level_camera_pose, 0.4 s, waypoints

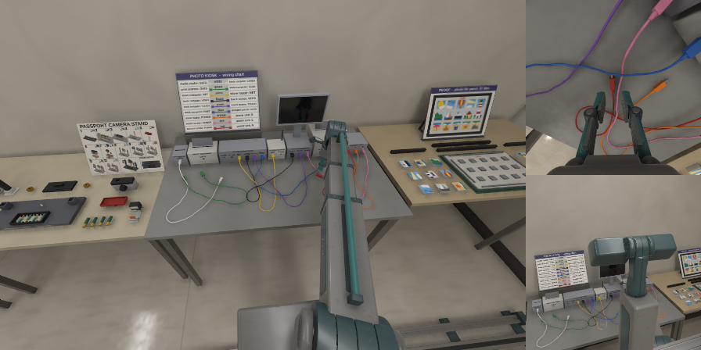R 304 731 743, -3 100 3, 65 0 76, 26. Base. Camera 1659, 0 73 68, 100 0 0
R576683436497600503565500576026 B500500500

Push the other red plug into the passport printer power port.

R576697436497600502565500576017
